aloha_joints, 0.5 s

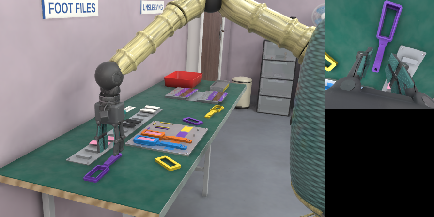R joints 116 5 52 93 -60 -57 -26, 720 140 57, 0 0 -100, 99 11 0, 43. Torso joints 534. Camera 107 985 503, 43 -85 -29, -89 -46 3
[2.030, 0.089, 0.912, 1.621, -1.055, -0.997, -0.457, 0.39, 0.534]

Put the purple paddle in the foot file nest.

[2.020, 0.090, 0.913, 1.618, -1.064, -0.996, -0.489, 0.39, 0.534]
